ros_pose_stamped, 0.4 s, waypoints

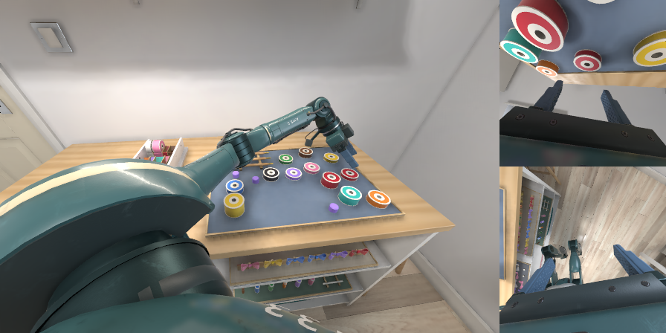R 379 -295 1107, 0 0 -100, 0 -100 0, 110. L 664 188 866, 29 -66 -69, 91 42 -1, 72. Base. Head 49 37. Camera 87 65 1185, 53 60 -60, 75 -66 0
right_pose: {position: {x: 0.3794, y: -0.2951, z: 1.1067}, orientation: {x: 1.000, y: -0.001, z: 0.001, w: 0.001}}
right_gripper: {position: 0.1100}
left_pose: {position: {x: 0.6636, y: 0.1884, z: 0.8659}, orientation: {x: 0.494, y: 0.775, z: -0.218, w: 0.329}}
left_gripper: {position: 0.0724}
base: {forward: 0.0000, left: 0.0000, turn_left: 0.000}
head: {pan: 0.852, tilt: 0.646}

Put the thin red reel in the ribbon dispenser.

right_pose: {position: {x: 0.3794, y: -0.2951, z: 1.1067}, orientation: {x: 1.000, y: -0.001, z: 0.000, w: 0.000}}
left_pose: {position: {x: 0.6719, y: 0.1785, z: 0.8531}, orientation: {x: 0.495, y: 0.766, z: -0.228, w: 0.342}}
base: {forward: -0.0001, left: -0.0001, turn_left: 0.000}
